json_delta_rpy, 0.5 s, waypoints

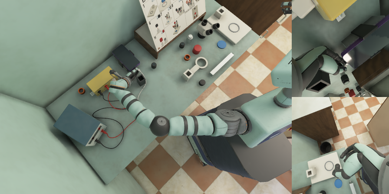R 529 -275 261, 72 35 -60, -27 -66 -70, 12, tips 14 22 91, 14 56 91, 5 37 62. L 601 488 44, 50 -87 -5, 0 -5 100, 4, tips 11 -30 105, 18 -46 106, 4 -46 106. Base. Camera 208 615 940, 24 -12 -96, -40 -91 1

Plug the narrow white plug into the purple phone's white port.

{"right": {"position": {"x": -0.5, "y": -0.4, "z": 0.4}, "thumb": {"thumb_x": 0.0, "thumb_y": -0.1, "thumb_z": 0.0}, "index": {"index_x": -0.3, "index_y": -0.1, "index_z": 0.0}, "middle": {"middle_x": 0.0, "middle_y": 0.1, "middle_z": 0.2}}, "left": {"position": {"x": -3.9, "y": -2.0, "z": 1.3}, "rotation": {"roll": 0.0, "pitch": -0.1, "yaw": 0.0}, "grip": 0.00, "thumb": {"thumb_x": 0.9, "thumb_y": -3.0, "thumb_z": -0.7}, "index": {"index_x": -0.6, "index_y": 4.6, "index_z": -1.7}, "middle": {"middle_x": 0.1, "middle_y": 1.7, "middle_z": -0.5}}, "base": {"forward": 0.1, "left": 0.1, "turn_left": 0.0}}
